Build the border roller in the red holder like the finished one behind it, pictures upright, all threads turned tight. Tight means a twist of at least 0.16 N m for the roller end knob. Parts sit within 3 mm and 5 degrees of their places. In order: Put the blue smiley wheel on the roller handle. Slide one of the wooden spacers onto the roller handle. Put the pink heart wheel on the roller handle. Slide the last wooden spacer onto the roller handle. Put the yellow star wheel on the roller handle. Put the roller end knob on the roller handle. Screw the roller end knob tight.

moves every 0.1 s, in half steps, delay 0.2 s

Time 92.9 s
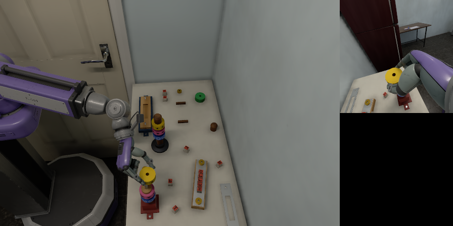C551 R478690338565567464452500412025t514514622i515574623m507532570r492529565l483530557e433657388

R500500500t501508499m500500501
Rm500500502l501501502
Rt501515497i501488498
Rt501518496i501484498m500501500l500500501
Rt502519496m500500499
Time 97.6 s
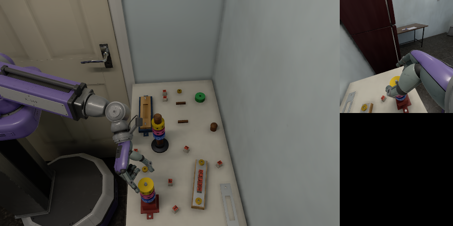C551 R477690337564567463451500413039t515508622i515587622m506536587r492532576l482532568e433657388

Rt500494501i503508499m499511518
Rt500487501i506513498m498532532l500500501
Rt500485500i504513497m500551531r500499501l501500502
Rt500488499i502509498m503556518
Rt500494499i503504499m501538505
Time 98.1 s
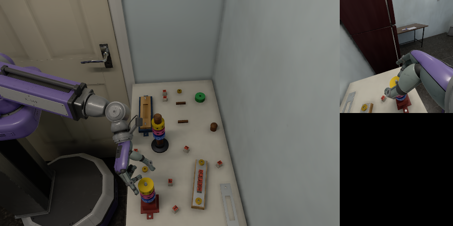C551 R477690337564567463451500413080t515494623i521601620m505576622r492532578l482533570e433657388

Rm501520499l500500501
hold
R501496502t500501500i501499501m500500499
R513490516501494504500t500505500i500496501m500495500
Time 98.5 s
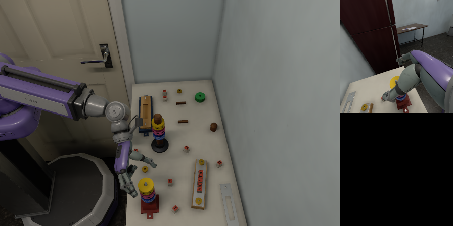C551 R477690337564567463451500413093t515490622i523603619m507605623r492531578l482532570e433657388

R527484533501488509500t500508500i500493502m500491500
R547478555500482514500t500510500i500491503m500489501
R561476573499476520500t500510500m500489500
R570478583498472523500t500511500i500493502m500489500
